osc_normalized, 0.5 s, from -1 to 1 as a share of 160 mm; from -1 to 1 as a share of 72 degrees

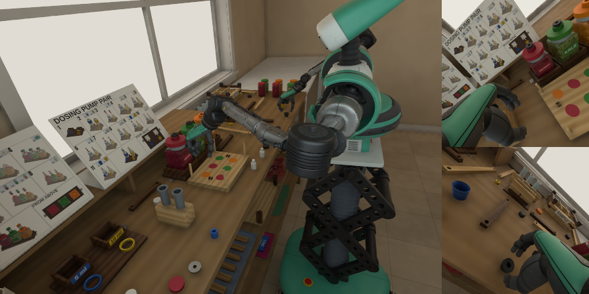R 336 -529 47, 0 -1 -100, 100 0 0, 42, tips 15 18 125, 23 76 126, 6 74 125, -10 40 66, -22 39 60. L 464 315 206, -1 0 -100, -100 1 1, 38, tips 15 -20 125, 24 -73 125, 7 -73 126, -10 -40 66, -21 -39 60. Base. Camera 36 1008 670, 40 -78 -48, -91 -40 -10

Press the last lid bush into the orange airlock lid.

[0.004, 0.000, -0.100, 0.000, 0.000, 0.000, 0.52, 0.001, 0.043, 0.001, 0.000, -0.061, 0.000, 0.000, -0.057, 0.001, 0.000, 0.000, 0.000, 0.000, 0.000, 0.000, 0.000, 0.000, 0.000, 0.000, 0.000, 0.000, 0.20, 0.000, 0.000, 0.000, 0.000, 0.000, 0.000, 0.000, 0.000, 0.000, 0.000, 0.000, 0.000, 0.000, 0.000, 0.000, 0.000, 0.000, 0.000]
